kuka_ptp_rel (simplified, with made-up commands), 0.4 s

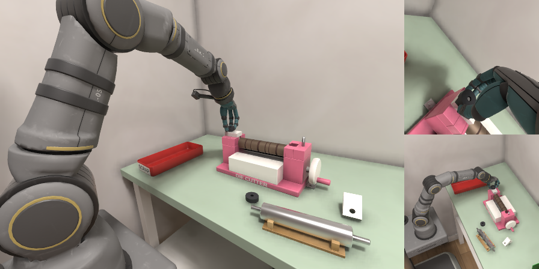R joints 19 19 24 93 -13 33 8, 579 29 144, 0 1 -100, 100 5 0, 26, tips 13 20 104, 18 58 106, 3 59 105. Torso joints 499. Base. Camera 21 -308 313, 74 62 -28, 62 -78 -8

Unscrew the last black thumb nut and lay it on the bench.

PTP_REL {A1 1.63, A2 -9.65, A3 1.02, A4 11.55, A5 4.82, A6 -2.81, A7 -1.41}
GRIP(29.9)
SET_thumb({thumb_x -0.5, thumb_y -16.9, thumb_z 3.8})
SET_index({index_x 0.9, index_y 13.0, index_z 3.1})
SET_middle({middle_x -0.9, middle_y 7.4, middle_z 2.0})
